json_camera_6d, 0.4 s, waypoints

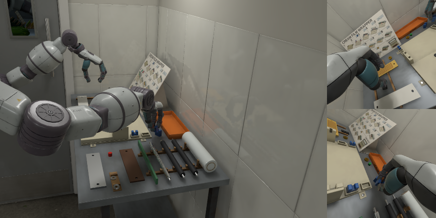R -43 78 1361, 5 84 55, 45 -51 73, 10, tips 21 42 153, 33 72 154, 8 72 153. L -387 -168 1639, -5 92 39, -95 7 -29, 41, tips 21 -28 153, 33 -89 154, 9 -89 154. Base. Camera 1476, 5 -92 -39
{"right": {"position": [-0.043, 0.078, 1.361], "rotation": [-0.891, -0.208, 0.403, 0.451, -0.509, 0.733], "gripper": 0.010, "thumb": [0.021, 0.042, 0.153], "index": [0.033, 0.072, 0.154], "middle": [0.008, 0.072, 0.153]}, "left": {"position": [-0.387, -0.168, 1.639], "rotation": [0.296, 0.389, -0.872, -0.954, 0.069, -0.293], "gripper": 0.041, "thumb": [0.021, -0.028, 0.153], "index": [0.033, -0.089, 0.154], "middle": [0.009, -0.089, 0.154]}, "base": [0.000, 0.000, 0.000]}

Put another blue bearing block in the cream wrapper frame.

{"right": {"position": [-0.057, 0.074, 1.364], "rotation": [-0.984, -0.111, 0.137, 0.176, -0.560, 0.810], "gripper": 0.000, "thumb": [0.023, 0.059, 0.147], "index": [0.032, 0.063, 0.151], "middle": [0.008, 0.066, 0.151]}, "left": {"position": [-0.387, -0.168, 1.640], "rotation": [0.296, 0.388, -0.873, -0.954, 0.069, -0.293], "gripper": 0.041, "thumb": [0.021, -0.027, 0.153], "index": [0.033, -0.088, 0.154], "middle": [0.009, -0.089, 0.154]}, "base": [0.000, 0.000, 0.000]}
